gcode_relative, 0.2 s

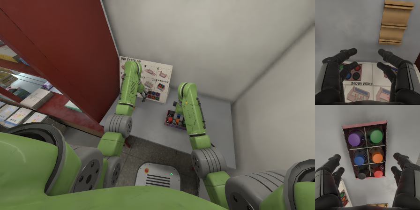R 466 -88 86, 1 0 -100, -98 22 -1, 122, tips 18 -70 147, 18 68 147, -18 68 147, -18 -68 147. L 563 205 112, 0 0 -100, 13 99 0, 47, tips 19 32 147, 18 -32 147, -18 -32 147, -18 32 147. Base. Camera 104 10 719, 56 7 -82, 13 -99 0

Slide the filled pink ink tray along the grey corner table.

T1 G91 G1 X-2.1 Y-1.9 Z-0.5 A0.0 B0.4 C3.2 S126.1
T1 M100 (thumb) -0.1 -1.2 0.1
T1 M100 (index) 0.0 0.9 0.1
T1 M100 (middle) 0.0 1.0 0.1
T1 M100 (ring) 0.0 -0.9 0.1
